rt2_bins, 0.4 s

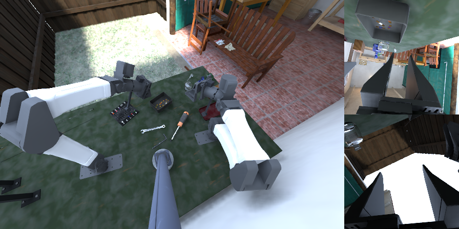R 288 -235 986, 84 50 -22, -47 86 20, 75. L 359 -1 952, 34 -66 -66, 89 46 0, 28. Camera -96 -18 1478, 48 -13 -87, -27 -96 0

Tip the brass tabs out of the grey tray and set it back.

0 128 128 128 128 128 128 0 133 118 105 128 129 129 159
